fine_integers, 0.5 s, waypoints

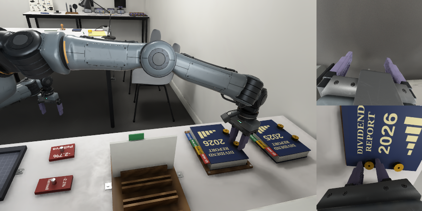R 124 -907 808, 0 0 -100, 85 52 0, 35. L 491 44 635, 0 0 -100, 0 -100 0, 94. Base. Camera -473 -604 1310, 86 1 -52, 5 -100 5
12414,-90669,80767,-15391,-27345,-20,3509,49068,4360,63479,31415,0,2,9400,0,0,0

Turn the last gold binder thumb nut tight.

12414,-90666,80664,-15501,-27283,-20,126,49070,4387,63464,31416,1,0,9400,15,5,-1
